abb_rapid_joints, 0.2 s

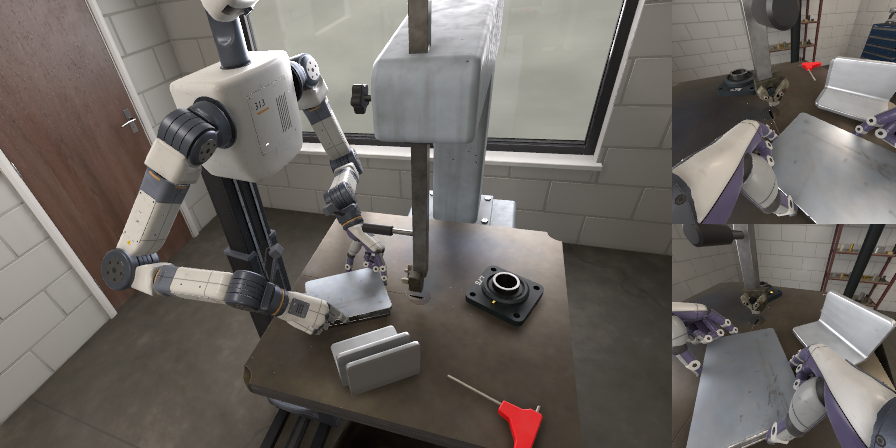R joints -29 35 11 122 61 -52 12, 368 -257 25, -3 55 -84, 100 2 -2, 64, tips 6 -7 123, 11 99 124, 6 44 70, -10 41 62, -22 40 56. L joints 14 12 -61 111 -7 -66 83, 401 -115 21, 1 -54 -84, -100 -5 2, 61, tips 2 2 123, 10 -103 123, 6 -44 67, -10 -40 60, -21 -40 54. Torso joints 935. Base. Camera 762 -741 731, -45 67 -59, 87 47 -13
T_ROB_R: MoveAbsJ [-29.3,34.6,10.8,121.9,61.2,-52.4,11.8], vmax, fine, tool0;
T_ROB_R: g_MoveTo 64.0;
T_ROB_R: Set_thumb [5.8,-7.5,122.5];
T_ROB_R: Set_index [10.7,99.3,123.8];
T_ROB_R: Set_middle [6.1,43.8,69.6];
T_ROB_R: Set_ring [-9.9,41.0,61.6];
T_ROB_R: Set_little [-21.7,40.1,55.7];
T_ROB_L: MoveAbsJ [13.7,12.5,-61.4,110.8,-6.9,-65.9,82.5], vmax, fine, tool0;
T_ROB_L: g_MoveTo 60.7;
T_ROB_L: Set_thumb [1.6,2.3,122.6];
T_ROB_L: Set_index [10.5,-103.0,122.7];
T_ROB_L: Set_middle [6.2,-43.8,67.2];
T_ROB_L: Set_ring [-9.8,-39.7,59.8];
T_ROB_L: Set_little [-21.2,-39.7,54.1];
Set_torso [934.6];
Set_base [0.0,0.0,0.0];

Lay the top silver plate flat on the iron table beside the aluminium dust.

T_ROB_R: MoveAbsJ [-29.1,34.9,10.6,123.4,62.1,-53.2,12.5], vmax, fine, tool0;
T_ROB_R: g_MoveTo 49.2;
T_ROB_R: Set_thumb [15.0,7.2,125.6];
T_ROB_R: Set_index [14.8,85.9,126.5];
T_ROB_R: Set_middle [6.1,43.8,69.5];
T_ROB_R: Set_ring [-10.0,41.2,61.6];
T_ROB_R: Set_little [-21.4,40.1,55.6];
T_ROB_L: MoveAbsJ [14.0,11.5,-61.7,112.0,-6.3,-66.6,82.2], vmax, fine, tool0;
T_ROB_L: g_MoveTo 45.7;
T_ROB_L: Set_thumb [15.0,-23.5,124.8];
T_ROB_L: Set_index [15.5,-70.9,125.8];
T_ROB_L: Set_middle [6.2,-43.8,64.2];
T_ROB_L: Set_ring [-9.8,-40.7,57.6];
T_ROB_L: Set_little [-21.2,-40.8,52.1];
Set_base [0.0,-0.1,0.0];
